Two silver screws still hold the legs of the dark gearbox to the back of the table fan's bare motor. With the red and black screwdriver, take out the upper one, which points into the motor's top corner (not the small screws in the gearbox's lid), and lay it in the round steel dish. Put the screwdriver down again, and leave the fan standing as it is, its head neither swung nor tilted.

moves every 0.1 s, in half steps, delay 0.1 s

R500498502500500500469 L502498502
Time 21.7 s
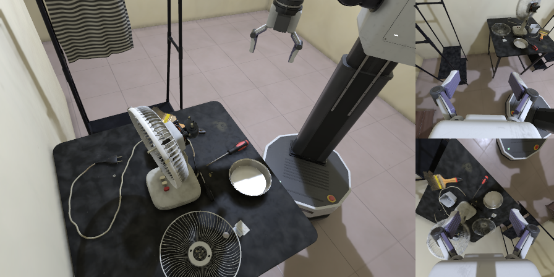C550 R554592404500600500595500469096e551504476 L711592316418551473470502595096e794509374

R504500500498502498500
R509502493496508496500
R518504480489516491500
R527508467483524486500
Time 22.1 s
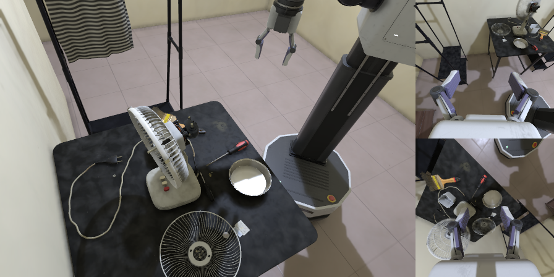C550 R555593403502600498594498465065e551504475 L711592316418551473470502595096e794509374

R534508455478534482500
R539508446476542476500
R538504440475546472500
R536500440473546472500
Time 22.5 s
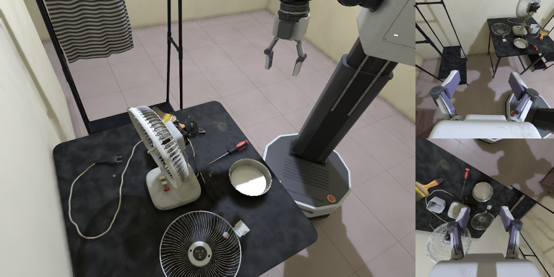C550 R562595393513598482581479445065e552504473 L711592316418551473470502595096e794509374

R531496443475548472500
R525494445475548470500 L500498504
R519492444477548470500
R515488446477548470500
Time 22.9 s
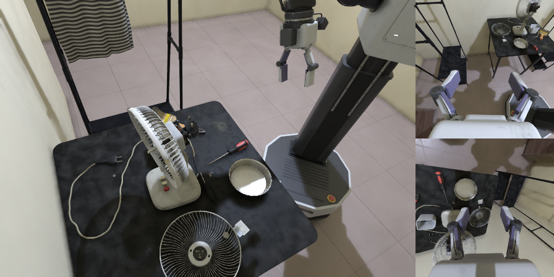C550 R567594381521590461553456428065e551504469 L711592316418551473470502595096e794509374

R509488449479548470500
R505486451479548470500
R499484452479548468500
R494484454481548468500
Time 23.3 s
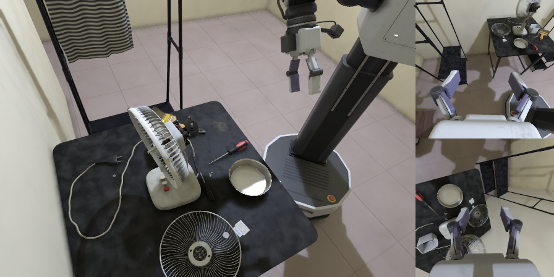C550 R569592370522578442517438423065e551504466 L711592316418551473470502595096e794509374

R491486467483540473500
R492490481488528483500
R495492488491520487500
R493494491493516491500
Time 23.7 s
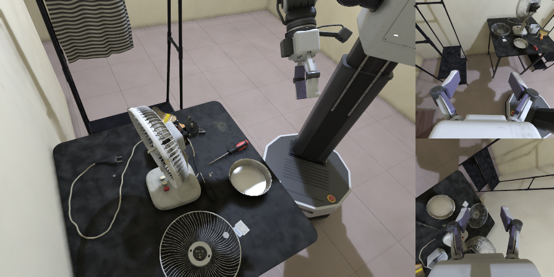C550 R567590363518569430488431429065e551505464 L711592316418551473470502595096e794509374

R497492492493514489500
R497492492493514491500
R489492489491522487500
R478488482486536479500
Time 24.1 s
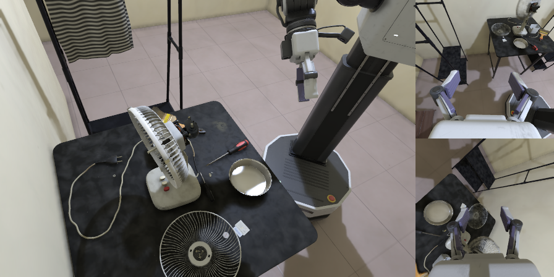C550 R566589360516564425475429434065e551505463 L711592316418551473470502595096e794509374

R472486479483544473500
R466486479481548470500
R462484482479548470500
R458486486479548470500
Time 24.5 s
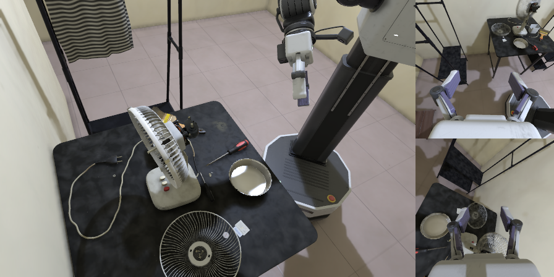C550 R560586355503553415444431454065e551506460 L711592316418551473470502595096e794509374

R455486490479546472500
R453486494477546472500
R450488499477548474500
R448490503475548474500
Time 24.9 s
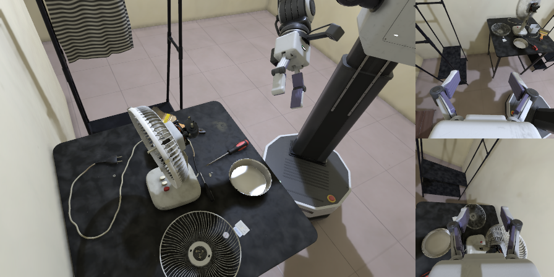C550 R550584352484542411421440487065e550507458 L711592316418551473470502595096e794509374

R447488509475548474500
R445490515474546476500
R444490521472548479500
R442490528472548481500
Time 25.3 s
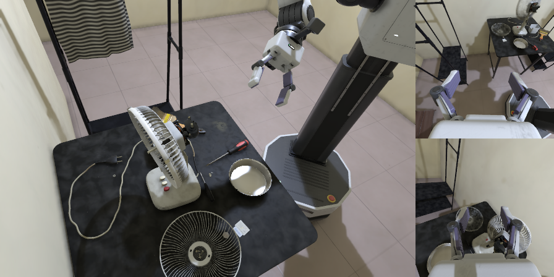C550 R539582354461531413413457523065e550508455 L711592316418551473470502595096e794509374

R443490534470548483500
R444490540468548483500
R446490547468550485500
R449490553467548489500
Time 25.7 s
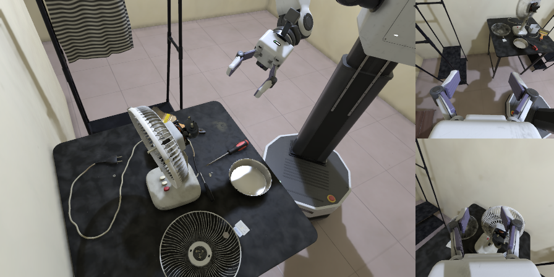C550 R528581361437520425422477558065e549510452 L711592316418551473470502595096e794509374

R455490557467546493500
R463490554471540495500
R472490543478532498500
R483492532484522500500
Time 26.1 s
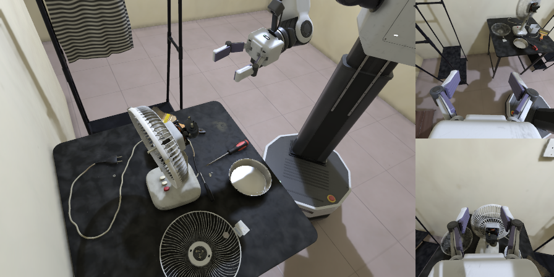C550 R519579371419510443442496581065e549511449 L711592316418551473470502595096e794509374

R492494519492514501500
R499496508496506500500
hold
R500498502
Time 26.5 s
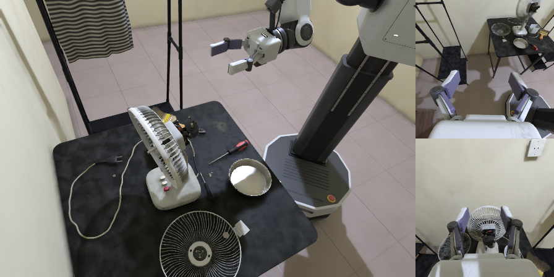C550 R517578374414507449449500586065e550511447 L711592316418551473470502595096e794509374

hold
hold
R500502504 L502502502
R500508502e503510492 L502508502e493510495
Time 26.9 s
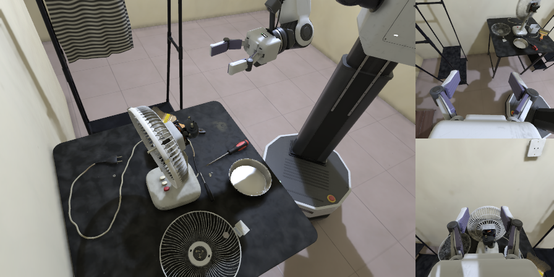C550 R517578374414507449449500586065e550511447 L711592316418551473470502595096e794509374

R502518502e503518494 L502516502e494518497
R502524502e503526494 L500524502e494526499
R500530502e504532496 L500530502e494532497
R500536504e501540494 L500538504e494538497
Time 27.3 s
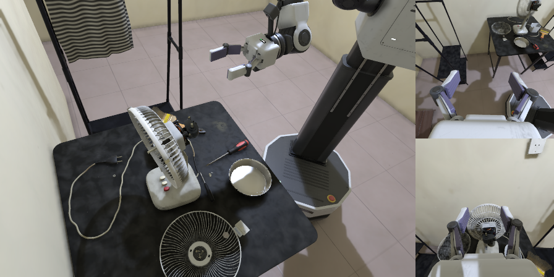C550 R517583374414507449449500586065e550514446 L711596316418551473470502595096e794513374

R500544504e501544492 L502544504e495542494
R500550502e501546486 L502550502e493546491
R500552502e503548486 L502552502e491546491
R502548502e503546488 L500548502e491544493
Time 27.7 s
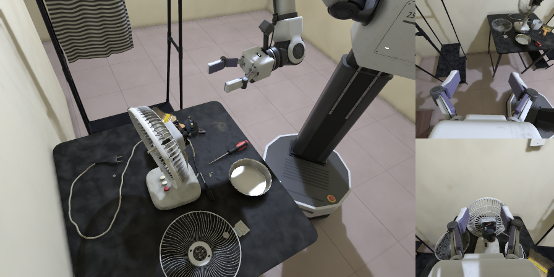C550 R517592374414507449449500586065e550523446 L711606316418551473470502595096e794521373

R502542502e503542494 L500542502e494542497
R500544504e503546494 L502542504e494544497
R500540504e502542496 L502540504e496542498
R500540504e501542494 L500540502e494542497
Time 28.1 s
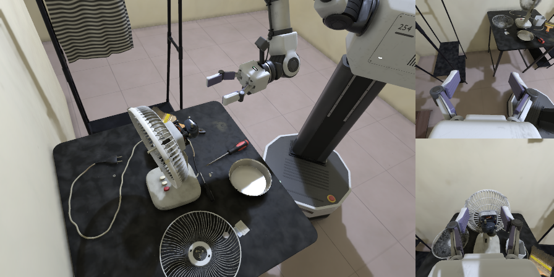C550 R517602374414507449449500586065e550533445 L711615316418551473470502595096e793531373

R500542502e503544494 L500544502e493544495
R500542502e504544496 L502542502e494544497
R500542502e503544494 L502542502e496544496
R502540504e503542494 L502540502e494542497
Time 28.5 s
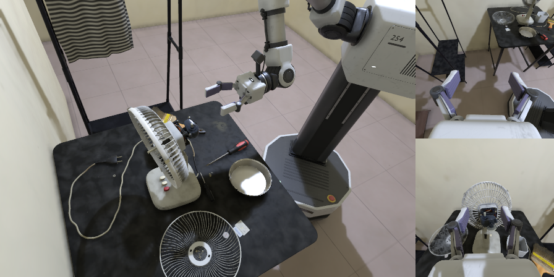C550 R517611374414507449449500586065e550542445 L711624316418551473470502595096e793540373

R500540502e503542494 L500542502e494542497
R500542502e503544494 L500542502e493544495
R500544502e501544494 L500542502e494544497
R500542502e502544496 L502542502e496544498
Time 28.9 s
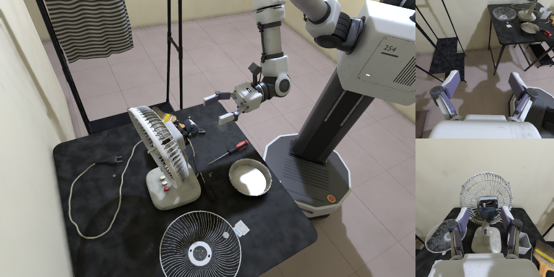C550 R517620374414507449449500586065e550550445 L711633316418551473470502595096e793548373

R500542502e501544494 L502544502e496544496
R500542504e501544494 L502544504e496544496
R502542504e501542494 L500540502e494542497
R500540502e504542496 L500540502e494542499
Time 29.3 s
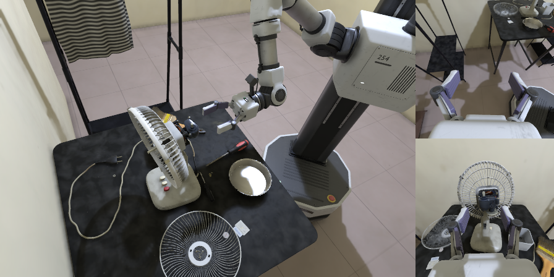C550 R517629374414507449449500586065e550560445 L711642316418551473470502595096e793558373

R500542502e503544494 L500542502e494544497
R500542502e501544494 L502542502e496544496
R502544502e501544492 L502544502e495544494
R500540502e501542494 L500542502e496542496
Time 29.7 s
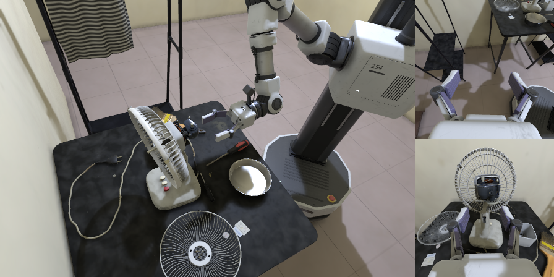C550 R517638374414507449449500586065e550569445 L711651316418551473470502595096e793567373

R500542502e501544494 L500542502e494542497
R500542502e502544496 L500542502e496544496
R500542502e502544496 L502542502e496544498
R500540502e502542496 L502540502e496542498
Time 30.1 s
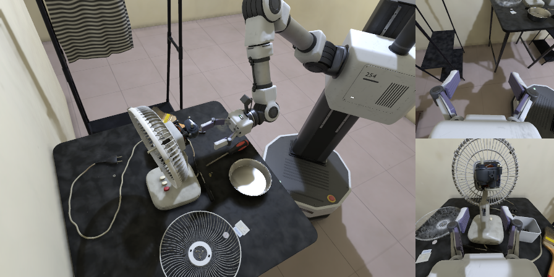C550 R517647374414507449449500586065e550577445 L711660316418551473470502595096e793575372

R500542504e501544494 L502542502e496542496
R502540502e501542494 L500540502e496542496
R502542502e503544494 L500542502e496544496
R500542502e502544496 L500542502e496544498
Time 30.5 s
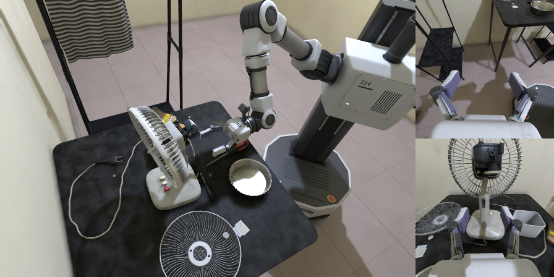C550 R517655374414507449449500586065e550586445 L711669316418551473470502595096e793584373

R500544502e501546494 L500544502e496546496
R500544502e502546496 L500542502e496544498
R500538502e502542500 L502538502e498542500
R500532502e502538504 L502532502e498540502
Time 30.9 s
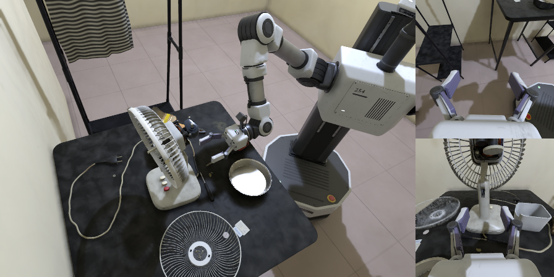C550 R517665374414507449449500586065e550595445 L711678316418551473470502595096e793593373

R500524502e502530502 L502524502e498530502
R500518502e502520498 L500516502e496520498
R500508502e501510494 L500508502e496510496
hold
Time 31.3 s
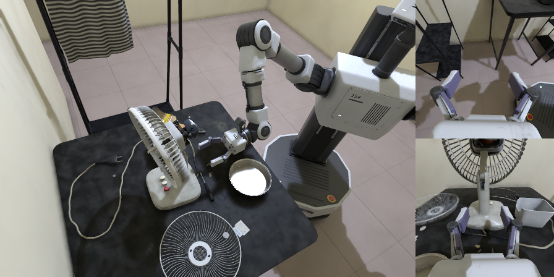C550 R517669374414507449449500586065e550602446 L711682316418551473470502595096e794600374

hold
L502500502
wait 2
R492500497500500500495
R483500490
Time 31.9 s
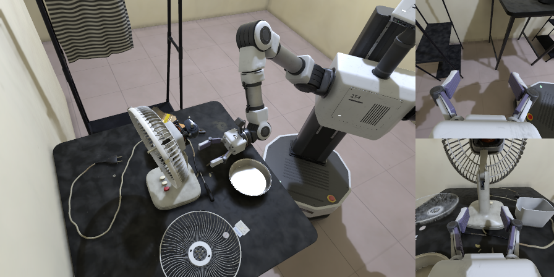C550 R517670374414507449449500586065e550602446 L711683316418551473470502595096e794600374

R470500483
R462502478
R457502474
R457500472
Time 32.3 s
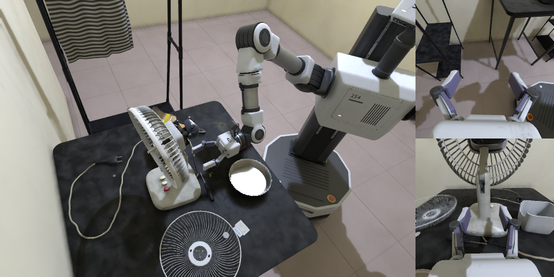C550 R510670370414507449449500586060e550603445 L711683316418551473470502595096e794600374

R459500472
R459500474
R468500479
R477498486
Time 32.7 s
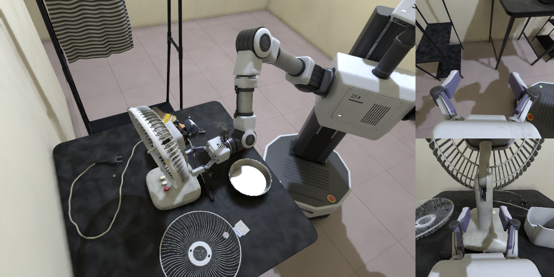C550 R502670364414507449449500586060e550605442 L711683316418551473470502595096e794600374

R489498493
R496498498
hold
R500498502500502500467
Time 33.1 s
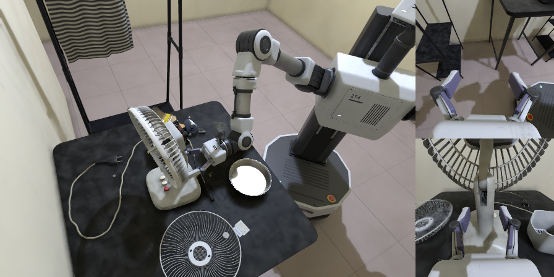C550 R499670362414507449449500586060e550606440 L711683317418551473470502595096e794600374

hold
hold
hold
hold
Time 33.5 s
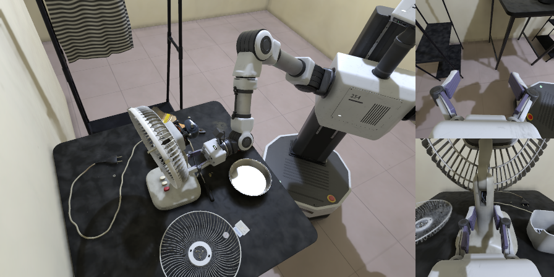C550 R499670362414507450450500586035e550605440 L711683316418551473470502595096e794600374

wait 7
R502498504
hold
hold
R498496502
R496496500
R492496499
R487496495
R483496494
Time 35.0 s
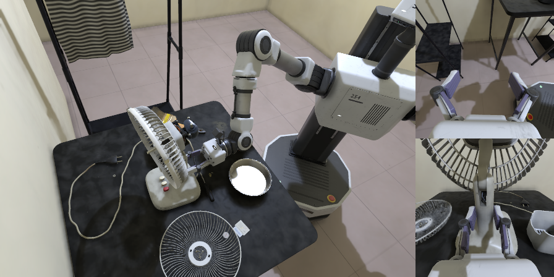C550 R499670362414507450450500586035e550606440 L711683317418551473470502595096e794600374

R481496492
R481496492500500502500
R481494492
R481494492
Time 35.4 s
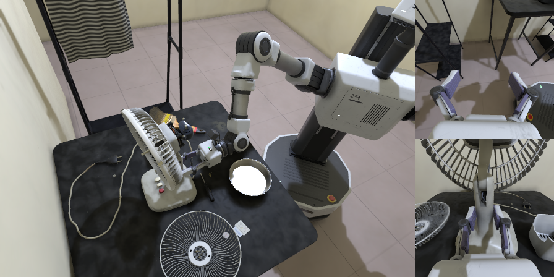C550 R495670360414507450449500586035e550607439 L711683316418551473470502595096e794600374

R481494492
R483496492
R483494492
R483494494
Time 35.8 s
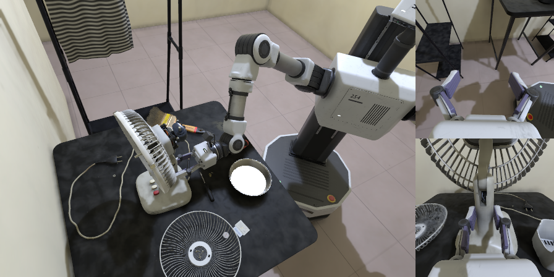C550 R491670358414507450449500586035e550608438 L711683316418551473470502595096e794600374

R481494492
R481494492
R483494494
R483494494
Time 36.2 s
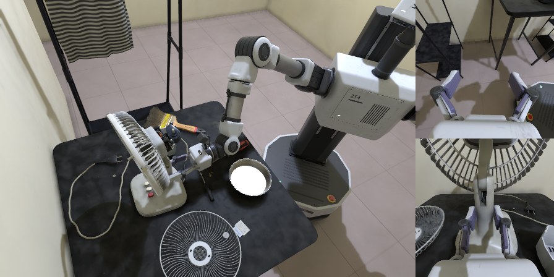C550 R487670356414508450449500586035e550609436 L711683316418551473470502595096e794600374

R483494494
R483494492
R483494492
R483494492
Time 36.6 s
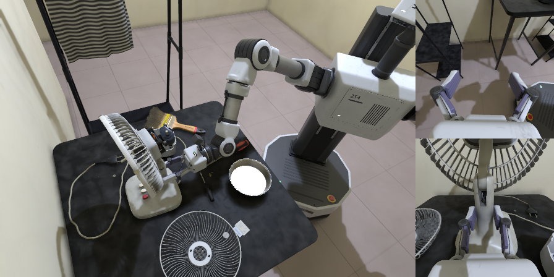C550 R483670354414508450450500586035e550610434 L711683316418551473470502595096e794600374

R483494492
R483494492
R483494494
R483494494
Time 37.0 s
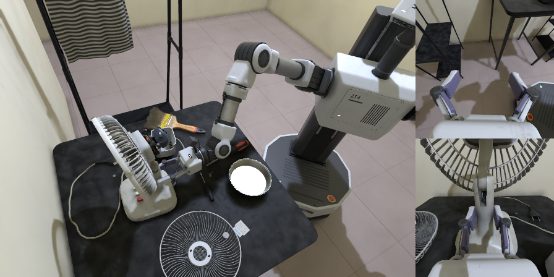C550 R479670352414508450449500586035e550612432 L711683316418551473470502595096e794600374

R483494494
R485496493
R487496495
R492494497
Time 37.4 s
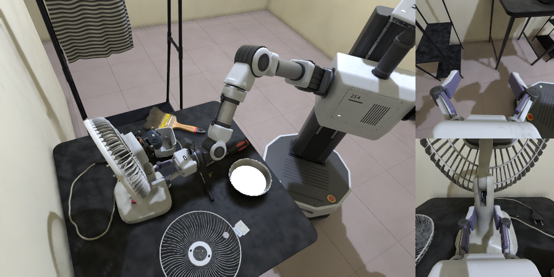C550 R475670350414508450450500586035e550614430 L711683316418551473470502595096e794600374

R494494499
R498494500
hold
hold
